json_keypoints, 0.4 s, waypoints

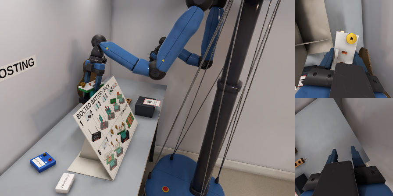R 470 -257 171, 42 -4 -91, -10 -99 0, 45. L 521 367 207, 3 25 -97, 100 -6 1, 60. Base. Camera -141 1166 652, 35 -83 -44, -90 -43 10
{"right": {"points": [420.3, -251.2, 280.0, 473.8, -224.2, 171.1, 467.1, -288.9, 171.1]}, "left": {"points": [517.6, 337.1, 323.3, 560.9, 364.0, 207.5, 481.1, 369.1, 206.5]}, "base": [0.0, 0.0, 0.000]}

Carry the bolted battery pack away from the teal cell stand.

{"right": {"points": [419.7, -251.8, 280.2, 473.3, -224.7, 171.3, 466.5, -289.5, 171.3]}, "left": {"points": [499.6, 483.3, 318.3, 527.9, 521.4, 202.7, 460.1, 504.2, 201.5]}}
